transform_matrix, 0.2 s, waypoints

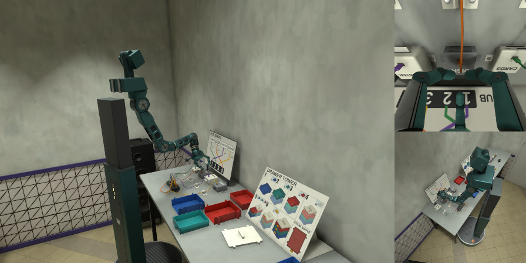R 495 -119 78, 32 -12 -94, 73 66 17, 41, tips 0 -19 145, 16 9 145, -42 24 148. Base. Camera -809 -1590 825, 64 74 -23, 75 -66 -6
matrix: -0.602 0.732 0.320 0.495 0.741 0.661 -0.117 -0.119 -0.297 0.167 -0.940 0.078; gripper: 0.041; thumb: 0.000 -0.019 0.145; index: 0.016 0.009 0.145; middle: -0.042 0.024 0.148
base: 0.000 0.000 0.000

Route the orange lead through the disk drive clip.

matrix: -0.602 0.732 0.320 0.495 0.741 0.661 -0.117 -0.119 -0.297 0.167 -0.940 0.077; gripper: 0.050; index: 0.021 0.012 0.151; middle: -0.050 0.029 0.151
